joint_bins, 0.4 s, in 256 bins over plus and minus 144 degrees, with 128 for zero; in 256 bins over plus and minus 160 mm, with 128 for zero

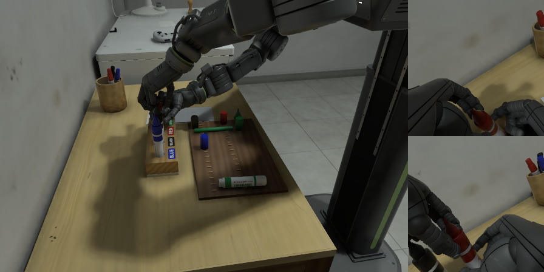R joints 18 18 -49 88 -35 -26 142, 565 11 829, 47 82 -33, 87 -50 1, 13, tips 13 21 104, 13 57 105, 5 36 62, -9 34 55, -18 33 50. L joints 83 23 -108 94 40 -61 100, 565 18 870, 1 -16 -99, -100 -9 0, 26, tips 13 -20 105, 20 -59 106, 5 -59 105, -8 -34 55, -18 -33 50. Torso joints 735. Base. Camera 555 682 1195, -13 -83 -54, -99 16 -1

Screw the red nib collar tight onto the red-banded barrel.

128 128 128 128 128 128 128 0 128 131 128 128 124 128 128 128 128 128 128 128 128 128 128 128 128 128 128 128 128 128 83 128 128 128 128 128 128 128 128 128 128 128 128 128 128 128 128 128 128 128
